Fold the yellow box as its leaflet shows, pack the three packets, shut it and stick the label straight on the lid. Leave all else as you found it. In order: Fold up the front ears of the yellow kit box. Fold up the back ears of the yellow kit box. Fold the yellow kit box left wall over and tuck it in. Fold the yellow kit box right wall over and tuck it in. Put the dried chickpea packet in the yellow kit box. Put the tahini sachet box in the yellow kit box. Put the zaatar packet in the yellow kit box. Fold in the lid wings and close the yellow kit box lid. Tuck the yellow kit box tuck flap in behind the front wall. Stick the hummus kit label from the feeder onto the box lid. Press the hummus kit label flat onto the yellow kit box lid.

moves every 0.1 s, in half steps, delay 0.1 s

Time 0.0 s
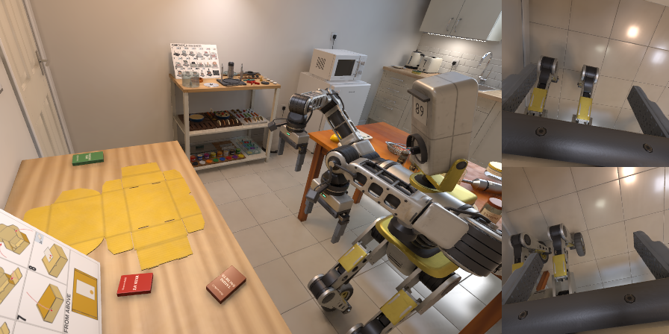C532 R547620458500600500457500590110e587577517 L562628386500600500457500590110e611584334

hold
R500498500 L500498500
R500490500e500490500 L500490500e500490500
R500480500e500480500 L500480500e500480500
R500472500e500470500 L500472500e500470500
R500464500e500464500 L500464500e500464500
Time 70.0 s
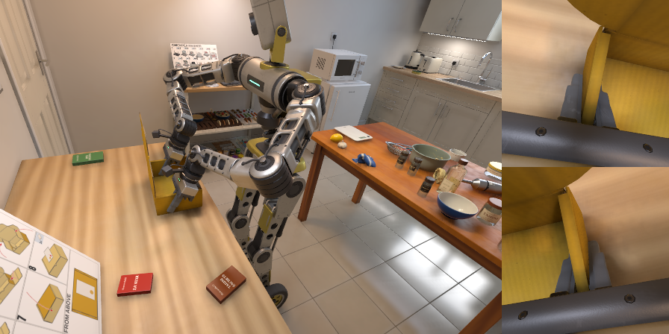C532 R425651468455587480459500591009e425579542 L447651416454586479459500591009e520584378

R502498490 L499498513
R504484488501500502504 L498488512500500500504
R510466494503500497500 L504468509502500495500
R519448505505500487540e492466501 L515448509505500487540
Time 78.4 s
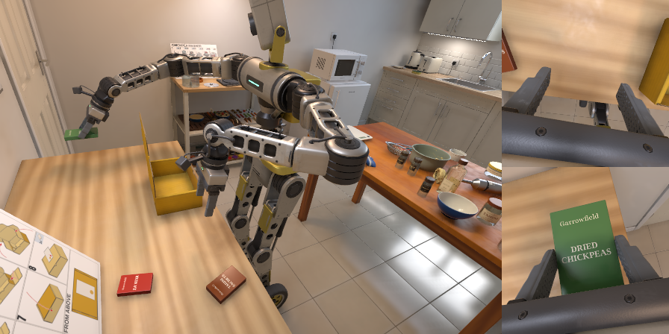C532 R346620486446580473456500590069e424564553 L480622390484598493460500592081e556563367

R500382500501500497500 L503500492
R501382502501500497500
R506384500501500497500e504446494
R529394503501502497500
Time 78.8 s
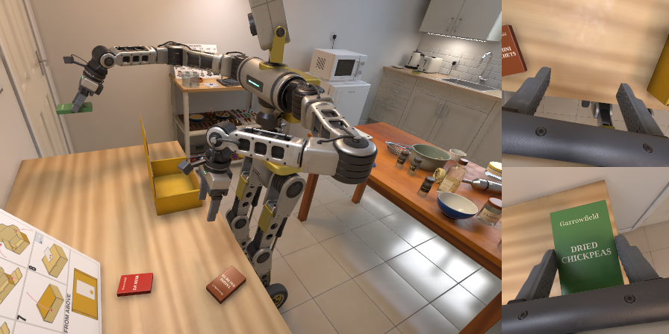C532 R346594486447581474456500590069e424553553 L482621387484598493460500592081e559563367

R557410506503502497500
R586446514502500495500
R608478515501500493500
R618494518503502492500e520492557
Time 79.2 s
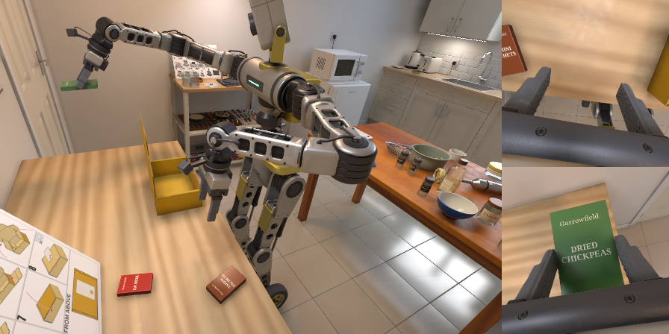C532 R358575487450583476456500590069e426544559 L482622387484598493460500592081e558563367

R620500517504502494500e522490552
R620504517502500495500e522492547
R620504517501500493500
R621504514503502492500
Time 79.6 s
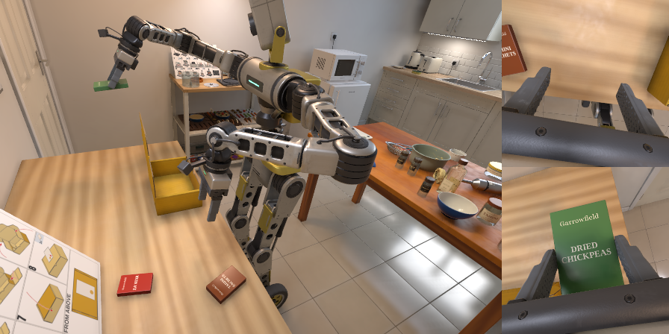C532 R384574491453585478457499590069e431543571 L482622387484599493460500592081e558563367

R620504506503502492500
R614502482503500492500
R607504455503500492500
R590504425503500492500e476462417
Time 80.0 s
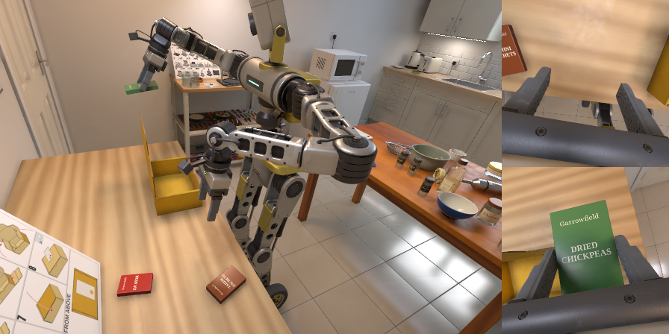C532 R410574491457588480457500590069e432541573 L482621387484598493460500592081e558563367

R573502406503500492500e477458393
R566502399503502492500e482466380
R562504396501502493500e492472378
R561504396502500495500
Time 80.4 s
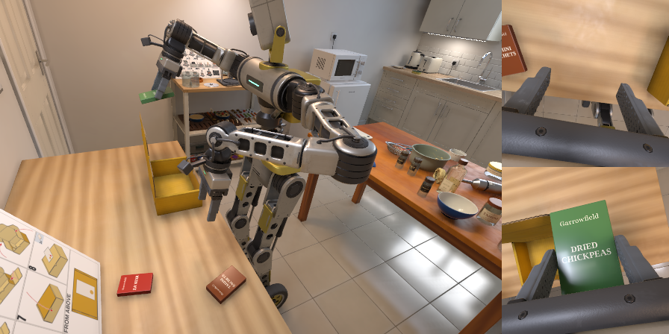C532 R427574473461590483458499591069e428533551 L482622387484598493460500592081e558563367

R558508400502500495500
R553534408501500493500
R544564425501500493500
R527592456e501536445
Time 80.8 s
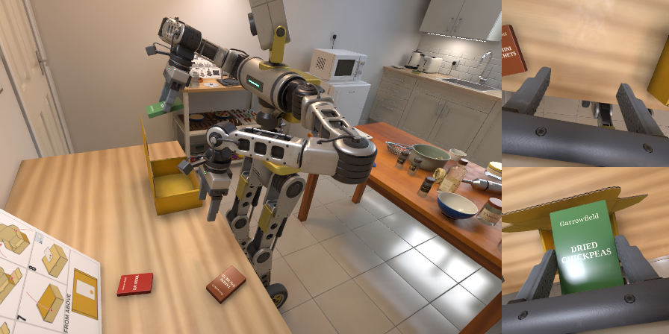C532 R440578451465593485459499591069e429530525 L482621387484598493460500592081e558563367

R510610483e493546473
R501618497499498498500e487558486
R501618502500500496500e490560487
R503612501
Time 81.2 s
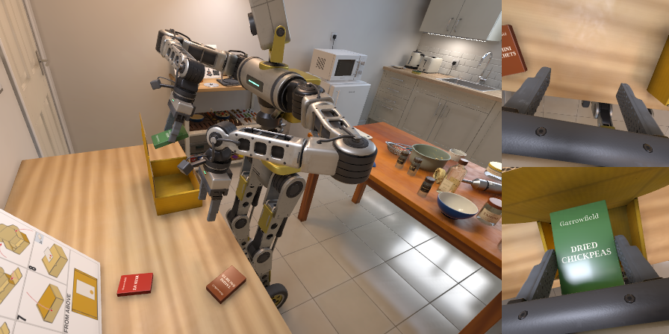C532 R443601444467593486459499591069e428540516 L482621387484598493460500592081e558563367

R503602501501500497500
R501580502
R499556503
R501528502
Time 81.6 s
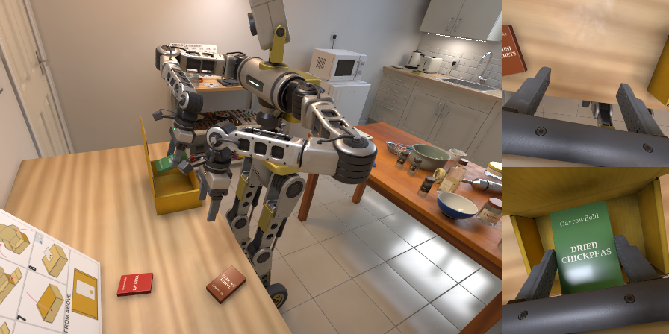C532 R444623445469594487459499591069e427553513 L482622387484598493460500592081e558563367

hold
hold
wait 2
R500498500
R500496500
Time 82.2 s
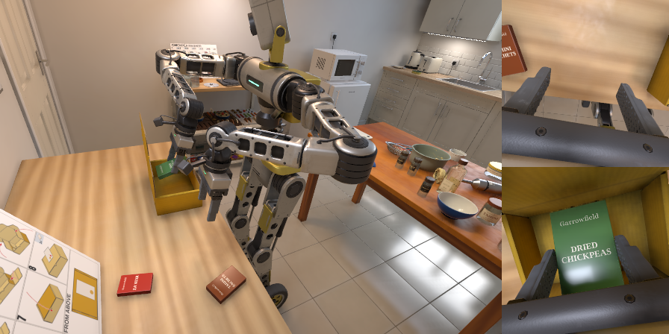C532 R444627445469594487459500591069e427555513 L482621387484598493460500592081e558563367

hold
hold
hold
R490518498
R482538494
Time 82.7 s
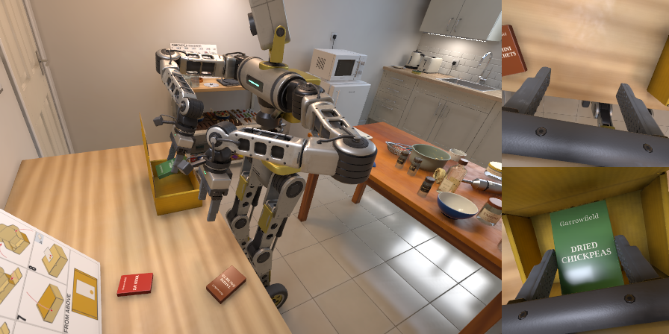C532 R444626445469594487459500591069e427555513 L482621387484598493460500592081e558563367

R487556495e504526494 L500500500
R494564496e503530492
R497566499e505536491 Le500496500
R498560501e506536493
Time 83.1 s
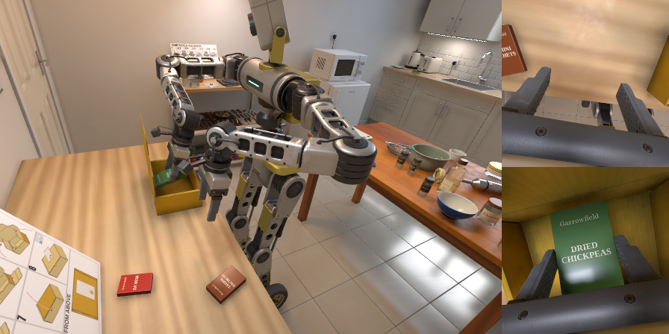C532 R441638444469594487459500591069e428561512 L482622387484598493460500592081e558563367

R500546500e505528496
R501534502e503518497
R500526500
R500524500500500500515
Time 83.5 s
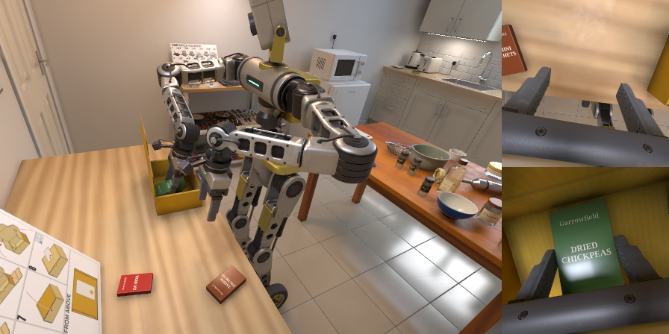C532 R441648444469594486459500591069e429567510 L482622387484598493460500592081e558563367

R501514502
hold
R500500500
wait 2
R500476500 L515506479507490491500
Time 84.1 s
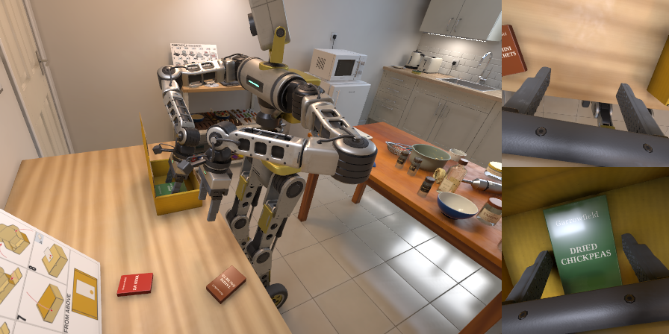C532 R441652444469594486459500591084e429569510 L482621387484598493460500592081e558563367

R500450500 L532514452514482481500
R499432498 L549520430521474472500
R499428498 L559522414525468466500
R500436500e494456507 L562520411527466465500
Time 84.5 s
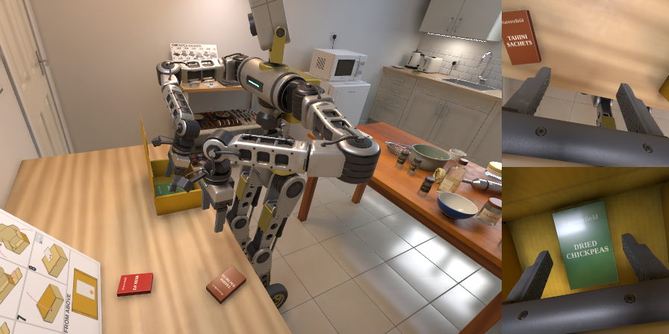C532 R441642444469594486459500591084e428564511 L488624378498600501449498586081e561563368

R500452500 L560520416525468466500
R500474500 L548516432519474473500
L532510452513482479500
L516504476506490489500e481496497
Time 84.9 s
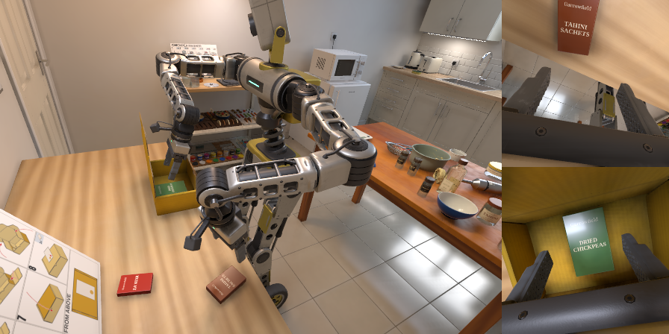C532 R441632444469594486459500591084e427557513 L501628360519596522429498571081e558564367

L504502494
hold
hold
hold
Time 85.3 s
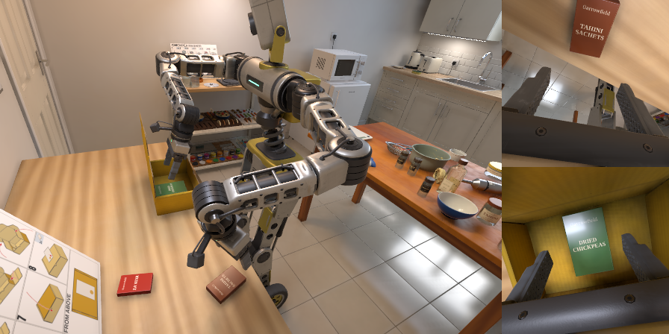C532 R441632444469594486459500591084e427557512 L503629357523594526426500567081e556564367

hold
hold
L499500498
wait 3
L498522496500500500497
L494546492
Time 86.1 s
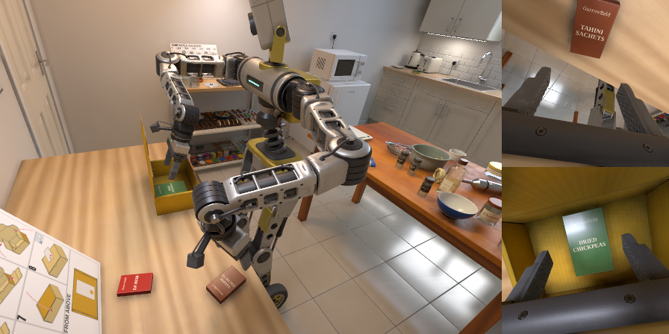C532 R441632444469594486459500591084e427557512 L502629356523594525426500567081e556564367

L492564490
L489570489
L492562490
L494550492
